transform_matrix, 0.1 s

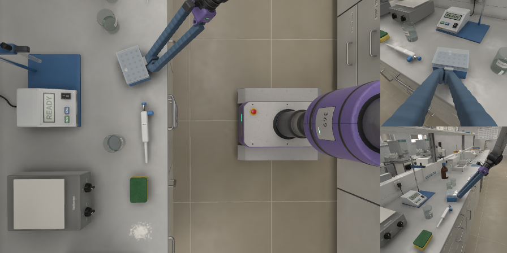R 786 -230 45, 59 41 -70, 46 -88 -13, 0. Camera 670 3 1028, -2 1 -100, -100 0 2
matrix: 0.667 0.456 0.589 0.786 0.243 -0.881 0.406 -0.230 0.704 -0.128 -0.699 0.045; gripper: 0.000

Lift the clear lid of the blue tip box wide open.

matrix: 0.666 0.454 0.592 0.789 0.242 -0.882 0.404 -0.229 0.706 -0.126 -0.697 0.054
